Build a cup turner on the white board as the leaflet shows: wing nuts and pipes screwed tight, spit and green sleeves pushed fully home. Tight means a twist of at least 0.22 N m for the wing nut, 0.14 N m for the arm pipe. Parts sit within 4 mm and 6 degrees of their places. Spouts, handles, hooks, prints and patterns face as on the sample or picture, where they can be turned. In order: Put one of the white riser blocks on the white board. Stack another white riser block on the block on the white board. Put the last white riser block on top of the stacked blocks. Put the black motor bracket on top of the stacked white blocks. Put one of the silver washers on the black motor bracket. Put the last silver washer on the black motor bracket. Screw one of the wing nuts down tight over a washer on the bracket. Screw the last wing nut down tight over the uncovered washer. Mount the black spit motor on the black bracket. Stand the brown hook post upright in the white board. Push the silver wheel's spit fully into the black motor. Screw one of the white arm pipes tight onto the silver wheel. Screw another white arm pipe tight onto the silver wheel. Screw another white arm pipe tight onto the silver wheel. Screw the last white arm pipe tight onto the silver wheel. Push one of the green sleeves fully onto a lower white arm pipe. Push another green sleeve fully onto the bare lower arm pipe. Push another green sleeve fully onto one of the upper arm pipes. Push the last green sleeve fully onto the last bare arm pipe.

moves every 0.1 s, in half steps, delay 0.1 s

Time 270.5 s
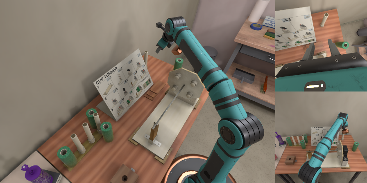C549 R540655477480588543561477576046

R444580630490518522500
R448594623
R452598615
R458590601501500502500
R465576584
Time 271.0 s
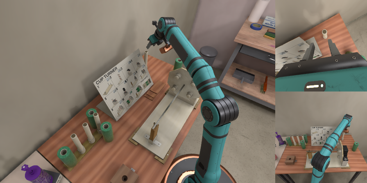C549 R527671507469587538577500564046

R476554558
R485532537
R495514518
hold
hold
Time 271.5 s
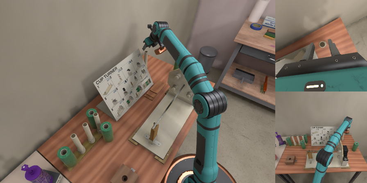C549 R522682520468587538577500564046

hold
R500498497
hold
hold
hold
R500494494
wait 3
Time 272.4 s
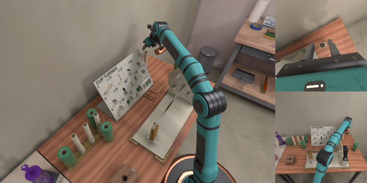C549 R521683520468587538577500564046

hold
R502506499
R502520499
R502544499
R503564497
R502572496
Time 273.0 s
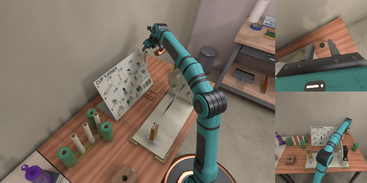C549 R521687520468587538577500564046

R502568496
R502550496
R502532496
hold
hold
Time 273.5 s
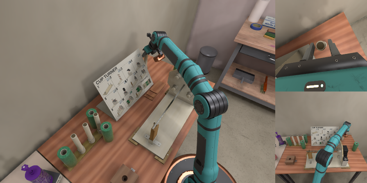C549 R521698520468587538577500564046

R502498499
R502498499500502500460
R502498499500502500460
R500496497500500500468
hold
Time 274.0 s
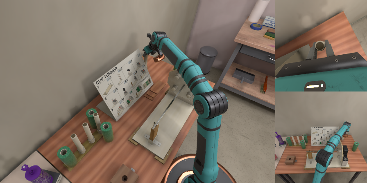C549 R521699520469587538577500563026

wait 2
R503490497
R503482497
R503466497
R500452497
R500442497
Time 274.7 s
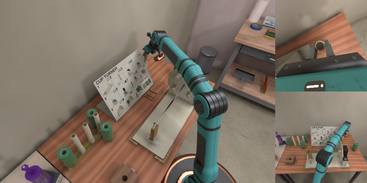C549 R522697520469587538577500564026

R500442497
R503450497
R503462497
hold
hold
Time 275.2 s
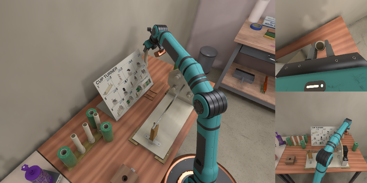C549 R522687520469587538577500564026

hold
R500494497
hold
hold
R507498486495500497500
R513498472488500489500
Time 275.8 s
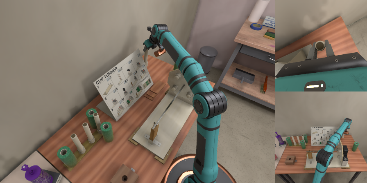C549 R521686520469587538577500564026

R525500446473500478500
R535500424461500468500
R543502409452500460500
R546500407449500457500
R539500417457500463500
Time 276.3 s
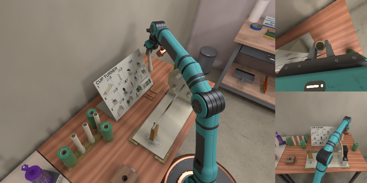C549 R526687510482596522577500564026

R528498438466500474500
R518496460480500483500
hold
hold
hold
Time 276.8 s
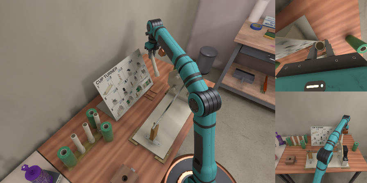C549 R531687498500600500577500564026

hold
hold
B500505500
B500514500
B501525500
R500494494 B501535500
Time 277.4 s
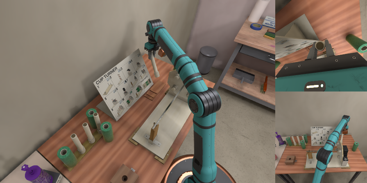C549 R531688497500600500577500564026

B501544500
B501552500
B501559500
B502564500
B502568500
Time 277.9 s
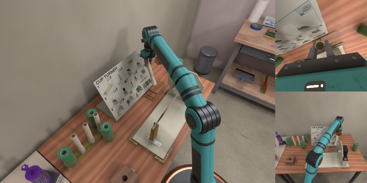C549 R523687474500600500577500564026

B502571501
B502572501
B502571500
B502568500
B501565500
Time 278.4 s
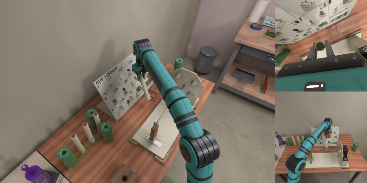C549 R510687439500600500577500564026

B501559500
B501553500
B501544501
B501536500
B501526500
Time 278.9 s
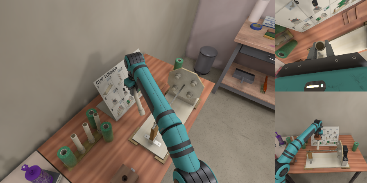C549 R500687411500600500577500564026

B501516500
hold
hold
hold
hold
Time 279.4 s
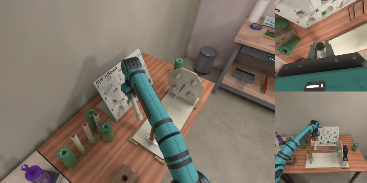C549 R498688405500600500577500564026

hold
hold
hold
R507498496502492496500
R513500494502482490500
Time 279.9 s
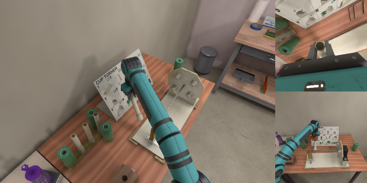C549 R498687404500600500577500564026

R523504490505462482500
R533508489507446472500
R542512487508430461500
R548514485507420454500
R551514485503414449500
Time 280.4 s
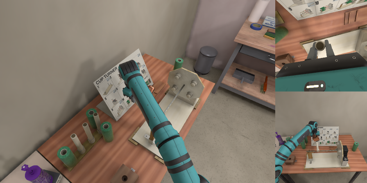C549 R502689403513599505557489581026

R553514485498414446500
R553514485492414443500
R553514485487418440500
R553512485481420436500
R552510483479422433500
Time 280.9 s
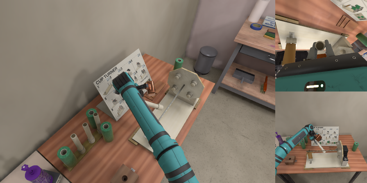C549 R513693401541589519496481598026

R551510485473426433500
R552510483470430430500
R552510483465436430500
R549510483462440427500
R549510483458444425500
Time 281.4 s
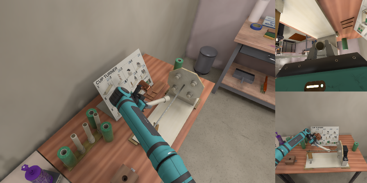C549 R524696398567567533443518580026

R549508483454450423500
R548508482451454420500
R546508483450460422500
R545506487451468426500
R542504493456474435500
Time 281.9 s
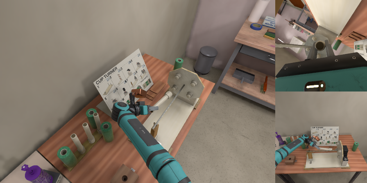C549 R533698395583538541445571545026

R537502502468482451500
R532500509479488468500
R525500513490494482500
R519498513
hold
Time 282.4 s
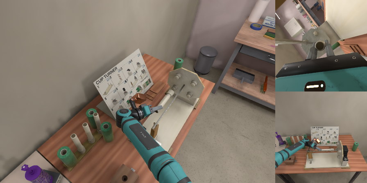C549 R540699396587522545465590525026

R505496503
hold
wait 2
R503498500
R505498503
R509498508502500499500
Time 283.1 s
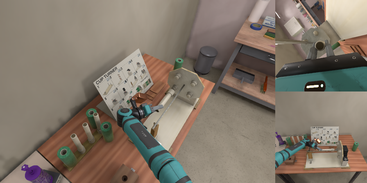C549 R540699397587521545465590524026

R512496514
R513496515
R513496515
R512496514
R511496512
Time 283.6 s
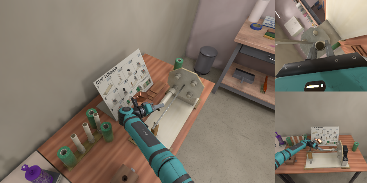C549 R542700400587521545465591525026

R511496509
R508496506
hold
hold
hold
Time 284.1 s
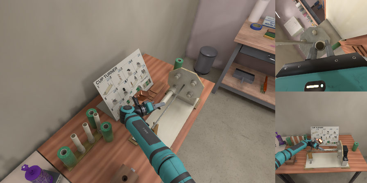C549 R544700402587521545465591525026

R506498500504500505500
R506498500509500511500
R507500499518500524500
R507502499525500534500
R507502499531500542500
R507502499533500543500
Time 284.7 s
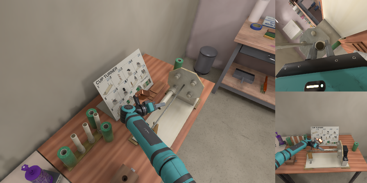C549 R544700402584527546456585531026

R507502499527500537500
R507502499521500530514
R506500500
hold
hold
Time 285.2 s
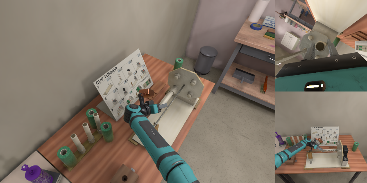C549 R545701402577538552438566543040

R500496497500502500500
R504498499492508499500
R508500501479516497500
R512500505459530493500
R514500509444542488500
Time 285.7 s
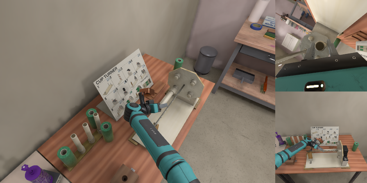C549 R545701403578540548439567543040

R512500514436552485500
R509498513437556483500
R506496510446552484500
R504496507458542486500
R498504504475526490500
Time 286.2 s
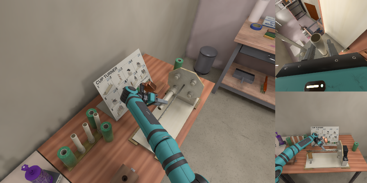C549 R547701405591542504459586530040

R496512501488514495500
R508520491
R524524482
R537528475
R541528474
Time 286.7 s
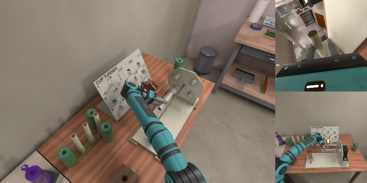C549 R548703405592538489466591524042

R535514477
R521498487
R487478509
R457466527
R450474528
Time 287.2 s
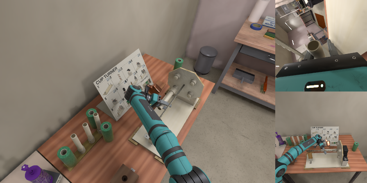C549 R553705402592538489466591524040

R466496519
R499512498
R524520484
R537526475
R543526473
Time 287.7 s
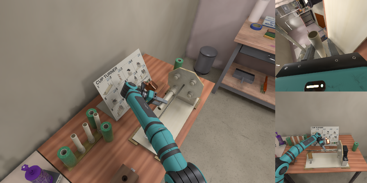C549 R548703406592538489466591525042

R535514477
R521498487
R488478508
R459466526
R450474528
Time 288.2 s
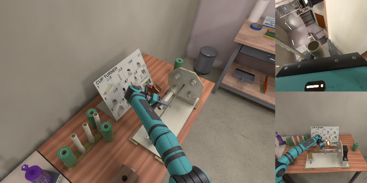C549 R553705402592538489466591524040

R466496519
R497512500
R524520484
R537526475
R544528472
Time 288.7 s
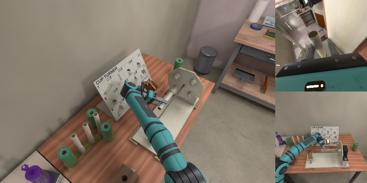C549 R547703406592538489466591525042

R538514477
R522498486
R488478508
R456464526
R450474528
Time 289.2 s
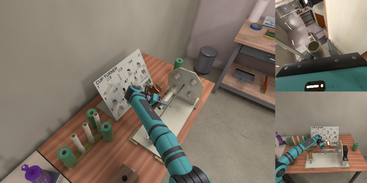C549 R553706402592538489466591524040

R466496519
R500512500
R524520484
R537526475
R543528473
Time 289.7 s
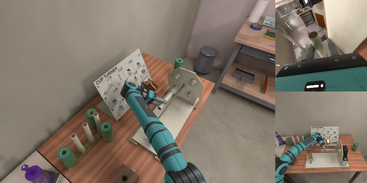C549 R548703405592538489466591525042

R538514477
R522498486
R488478508
R456466526
R450474528
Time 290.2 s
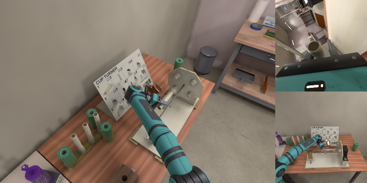C549 R553705402592538489466591524040

R466496519
R500512500
R524520484
R537526475
R543528473
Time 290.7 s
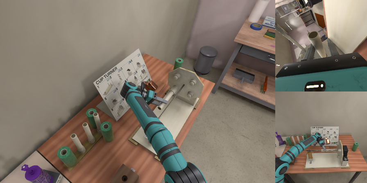C549 R548703405592538489466591525042

R538514477
R522498486
R488478508
R457466524
R450474528
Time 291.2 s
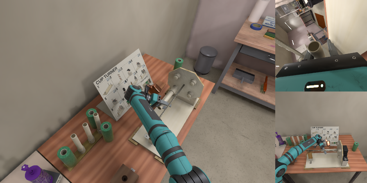C549 R553705402592538489466591524040

R465494520
R485504508
hold
hold
hold
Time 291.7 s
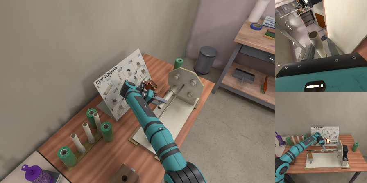C549 R547702406592538489466591525042

R512512492
R525518483
R538526474
R544528472
R538516477
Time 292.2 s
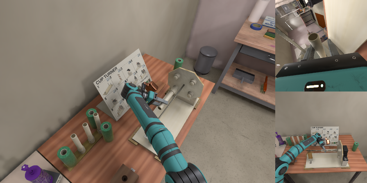C549 R548703405592537489466591524043

R526500485498500501507
R509488495
R490480504
R477474510
R470472511500500500460
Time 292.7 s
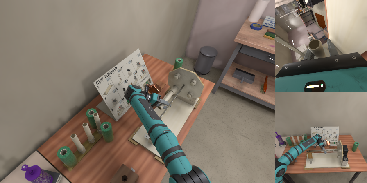C549 R553705402592538489466591524040

R478478509
hold
hold
R499496498501500502500
R499496498508500509500
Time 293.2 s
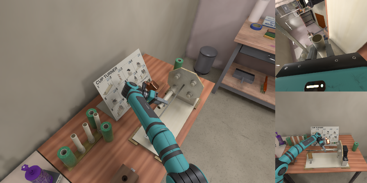C549 R549701404592538489466591524026

R497498500514500519500
R497500500526500536500
R496504501536500550500
R494504500544500562500
R493502501548502567500
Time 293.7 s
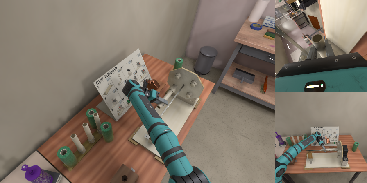C549 R548702405585552494452581533026

R491502502550502568500
R491502505548502567500
R493500504542500559500
R494496502533500546500
R498496501521500530500
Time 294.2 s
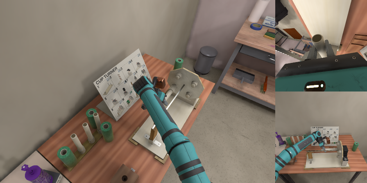C549 R546703406555582514425541552026

hold
hold
R502496499
hold
hold
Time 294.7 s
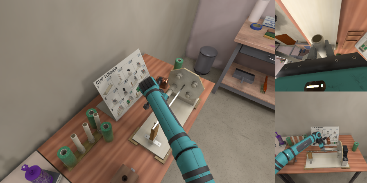C549 R546703406545587521421528555026

R503496497503500503514
hold
hold
hold
hold
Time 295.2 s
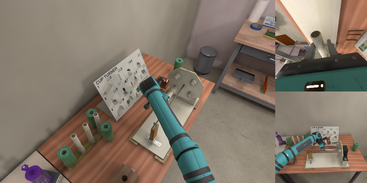C549 R546702406544587522421526555040

hold
R496488495
R489476491
R474454486500502503500
R457438479501504510500
R428426470500512524500
R398424462499518544500
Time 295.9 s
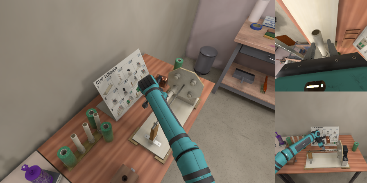C549 R543697405543588522421525556040

R368430456495528563500
R346438452491534577506
R329448448485538585500
R321456445480540589500
R317462443474542589500
